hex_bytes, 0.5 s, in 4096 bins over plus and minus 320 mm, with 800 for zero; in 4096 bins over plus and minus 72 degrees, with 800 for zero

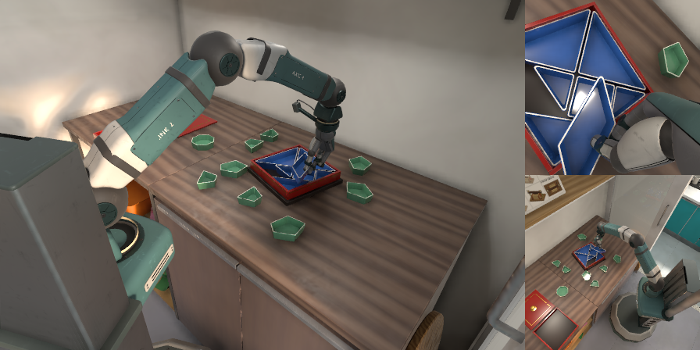R 151 537 830, -40 81 -43, 56 59 59, 0, tips 33 50 120, 20 51 123, 5 40 64. Base. Camera 640, 1 56 83, 100 -1 0

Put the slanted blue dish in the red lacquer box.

A8B8897AC7F047B34FFFF800800800800800800800800800800800800
